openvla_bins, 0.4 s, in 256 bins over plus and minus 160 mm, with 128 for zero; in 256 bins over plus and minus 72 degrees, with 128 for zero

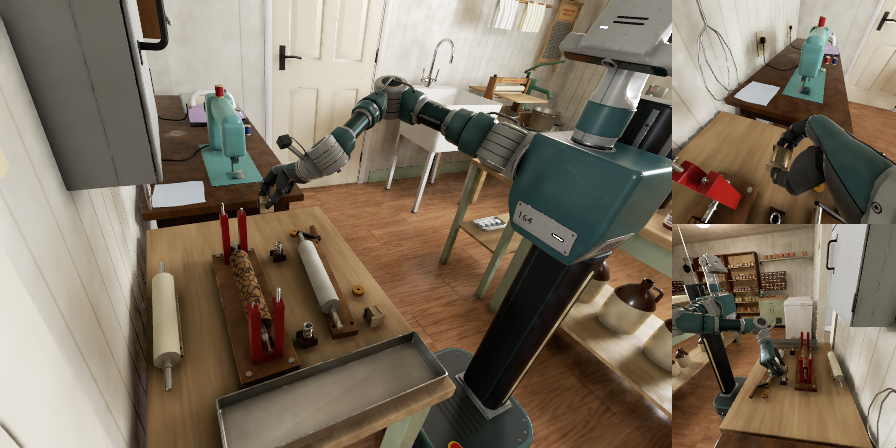R -182 -63 879, -57 79 24, -42 -53 74, 29, tips 15 25 124, 23 70 126, 6 70 125, -10 42 56, -22 42 51. Base. Camera 1339, 10 -83 -55

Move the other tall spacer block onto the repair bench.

137 167 184 128 128 128 39 128 128 128 128 128 128 128 128 128 128 128 128 128 128 128 128 128 128
